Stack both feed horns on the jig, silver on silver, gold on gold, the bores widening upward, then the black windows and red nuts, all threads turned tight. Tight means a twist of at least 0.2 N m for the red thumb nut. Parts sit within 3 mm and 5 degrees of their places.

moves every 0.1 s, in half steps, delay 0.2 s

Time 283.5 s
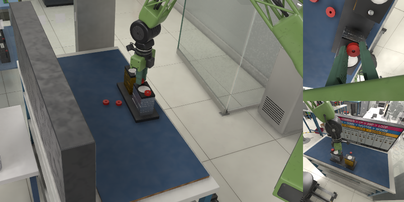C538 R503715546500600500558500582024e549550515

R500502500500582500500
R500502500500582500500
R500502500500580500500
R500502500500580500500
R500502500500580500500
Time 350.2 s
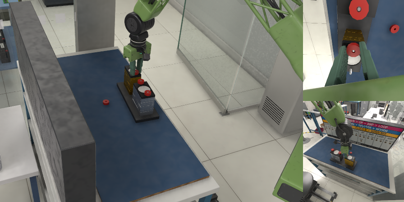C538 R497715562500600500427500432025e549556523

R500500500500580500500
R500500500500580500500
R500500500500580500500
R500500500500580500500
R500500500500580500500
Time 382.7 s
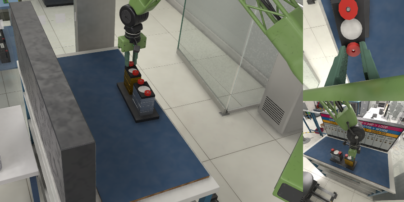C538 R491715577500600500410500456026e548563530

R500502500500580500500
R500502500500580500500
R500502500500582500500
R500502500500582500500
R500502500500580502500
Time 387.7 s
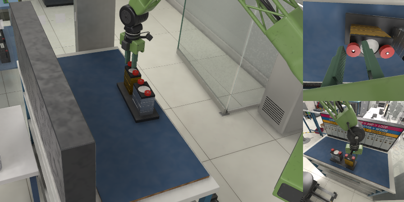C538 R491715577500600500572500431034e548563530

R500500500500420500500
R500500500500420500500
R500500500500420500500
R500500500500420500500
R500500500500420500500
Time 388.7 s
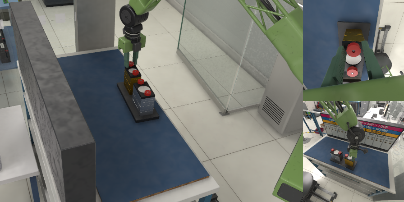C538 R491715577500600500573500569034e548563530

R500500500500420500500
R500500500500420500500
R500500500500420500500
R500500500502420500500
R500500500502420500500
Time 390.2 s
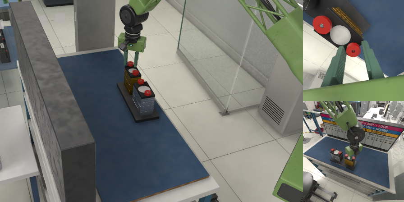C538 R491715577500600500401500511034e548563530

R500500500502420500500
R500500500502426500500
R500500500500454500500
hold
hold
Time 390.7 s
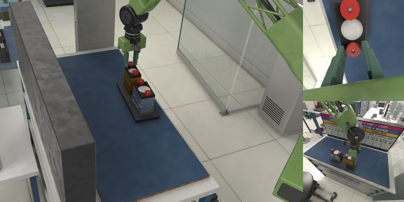C538 R491715577500600501420500440034e548563530

R500498500500500500466
hold
R500500500
hold
hold
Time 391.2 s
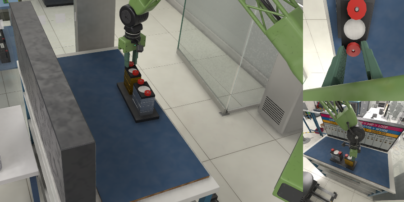C538 R491715577500600500424500435027e548563530

hold
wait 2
R500500500500534500500
R500500500500568500500
R500500500500580500500
R500500500500580500500
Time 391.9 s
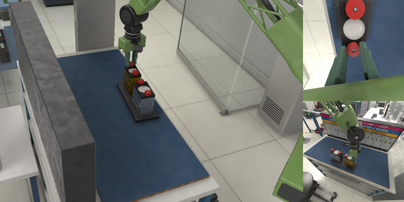C538 R491715577500600500418500443025e548563530

R500500498500580500500
R500500498500580500500
R500500500500580500500
R500500500500580500500
R500500500500580500500
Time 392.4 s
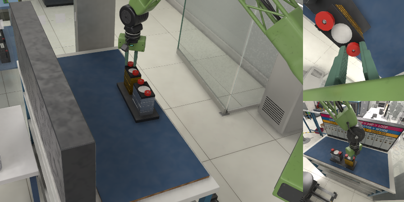C538 R491715577500600500401500515025e548563530

R500500498500580500500
R500500500500580502500
R500500500500580502500
R500500500500580500500
R500500500500578500500
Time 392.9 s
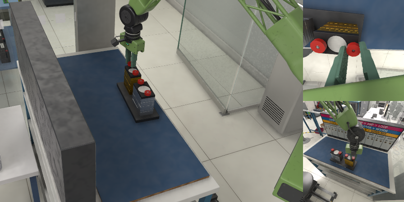C538 R491715577500600500433500574025e548563530

R500500500500578500500
R500500500500580500500
R500500500500580500500
R500500500500580500500
R500500500500580500500
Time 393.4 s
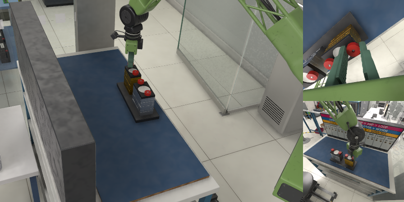C538 R491715577500600500509500600025e548563530

R500500500500580500500
R500500500500580500500
R500500500500580500500
R500500500500580500500
R500500500500580502500
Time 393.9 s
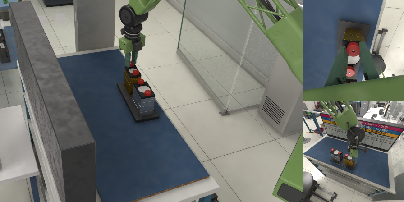C538 R491715577500600500575500566025e548563530

R500500500500580502500
R500500500500580500500
R500500500500580500500
R500500500500580500500
R500500500500580500500
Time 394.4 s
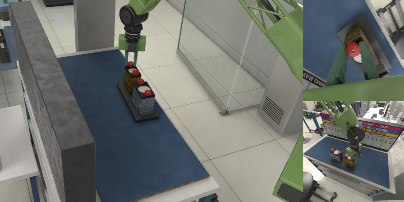C538 R491715577500600500600500496025e548563530

R500500500500580500500
R500500500500580500500
R500500500500580500500
R500500500500580500500
R500500500500580500500
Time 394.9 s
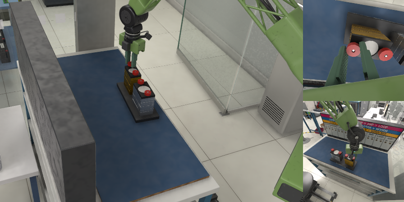C538 R491715577500600500575500433025e548563530

R500500500500580502500
R500500500500578502500
R500500500500578500500
R500500500500580500500
R500500500500576500510
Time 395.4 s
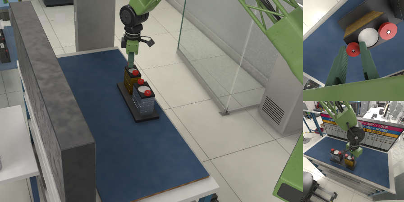C538 R491715577499600500501500400025e548563530

R500500500500546500509
R500500500500516500500
hold
R500500500500494500500
R500500500500466500500
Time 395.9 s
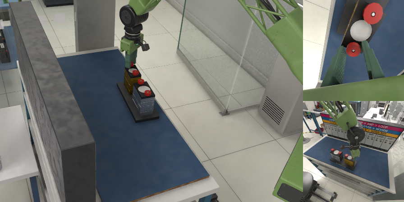C538 R491715577500600500452500412034e548563530

R500500500500436500500
R500500500500422500500
R500500500500420500500
R500500500500420500500
R500500500500420500500
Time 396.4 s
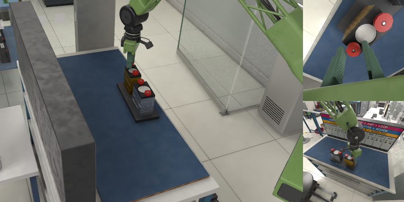C538 R491715577500600500482500402034e548563530

R500500500500420500500
R500500500500420500500
R500500500500420500500
R500500500500420500500
R500500500500420500500
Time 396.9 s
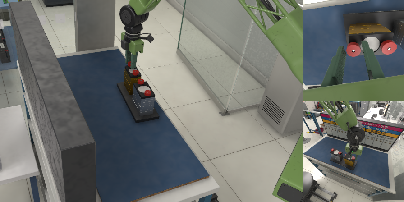C538 R491715577500600500561500421034e548563530

R500500500500422500500
R500500500500422500500
R500500500502420500500
R500500500502420500500
R500500500500420500500
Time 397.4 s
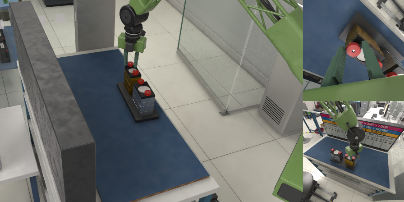C538 R491715577500600500599500484034e548563530

R500500500500420498500
R500500500500420498500
R500500498500420500500
R500500500500420500500
R500500500500420500500
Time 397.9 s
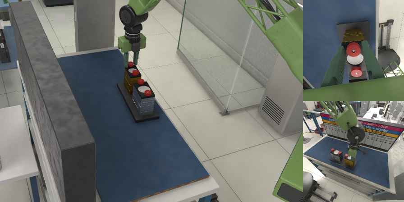C538 R491715577500600500582500557034e548563530

R500500500500420500500
R500500500500422500500
R500500500500422500500
R500500500500420500500
R500500500500420500500
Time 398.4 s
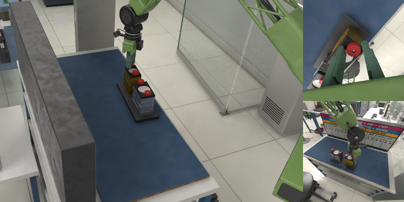C538 R491715577500600500521500598034e548563530

R500500500500420500500
R500500500500420500500
R500500500500420500500
R500500500500420500500
R500500500500420500500
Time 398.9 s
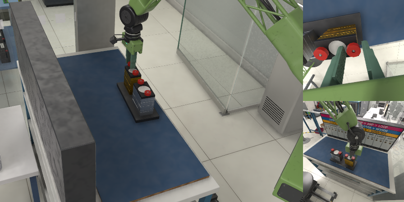C538 R491715577500600500447500585034e548563530

R500500500500420500500
R500500500500422500500
R500500500500422500500
R500500500502420500500
R500500500502420500500
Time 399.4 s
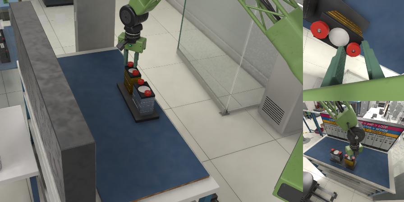C538 R491715577500600500403500526034e548563530

R500500500500420500500
R500500500500420500500
R500500500500426500500
R500500500500454500500
hold
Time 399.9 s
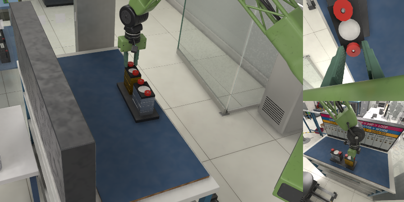C538 R491715577500600500412500452034e548563530

R500500500500498500500
R500500500500500500466
R500500500
hold
hold
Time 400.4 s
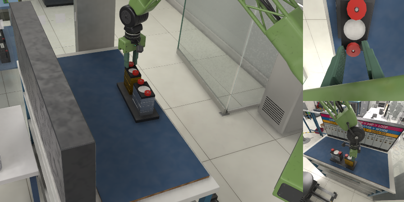C538 R491715577500600500424500435032e548563530

hold
hold
R500500500500534500500
R500500500500568500500
R500500500500580500500
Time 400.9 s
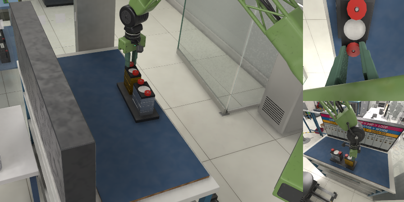C538 R491715577500600500424500435024e548563530

R500500500500580500500
R500500500500578500500
R500500500500580500500
R500500500500580500500
R500500500500580500500
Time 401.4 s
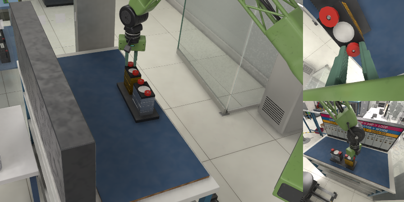C538 R491715577500600500400500500024e548563530

R500500500500580500500
R500500500500580502500
R500500500500580502500
R500500500500580500500
R500500500500580500500
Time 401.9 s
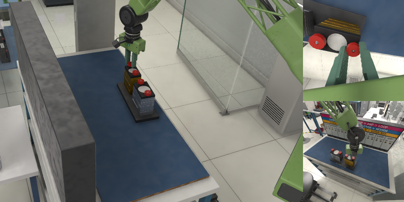C538 R491715577500600500427500569024e548563530

R500500500500580500500
R500500500500580500500
R500500500500580500500
R500500500500578500500
R500500500500578500500
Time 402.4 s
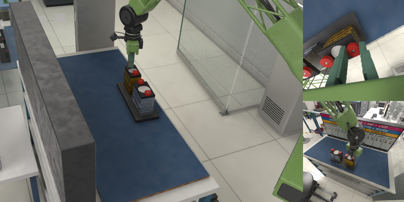C538 R491715577500600500487500599024e548563530

R500500500500580500500
R500500500500580500500
R500500500500580500500
R500500500500580500500
R500500500500580500500
